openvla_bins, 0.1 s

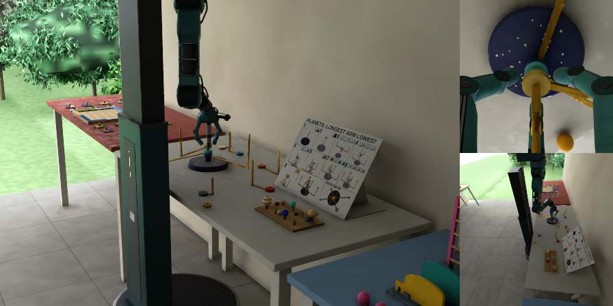R -94 -45 2532, 0 96 28, -80 17 -58, 48, tips 0 -32 152, 28 16 152, -28 16 153. Base. Camera 769, 0 -96 -28

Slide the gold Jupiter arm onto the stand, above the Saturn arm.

128 116 125 128 128 128 82 128 128 128 128 128 128 128 128 128 128 128 128
